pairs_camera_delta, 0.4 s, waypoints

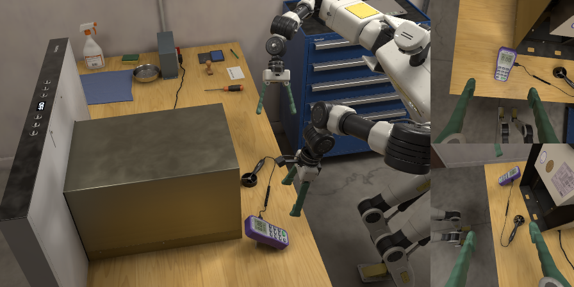R 237 -124 1833, 0 100 2, -99 0 -12, 124. L 244 172 1511, -22 76 61, -7 -64 76, 124. Camera 1338, -6 -77 -63

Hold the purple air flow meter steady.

R: position x=-19 y=+81 z=+76 rotation rx=-11.1 ry=+17.7 rz=+11.6 grip=-40 | L: position x=+8 y=+69 z=+54 rotation rx=-1.1 ry=-12.3 rz=+17.9 grip=-28
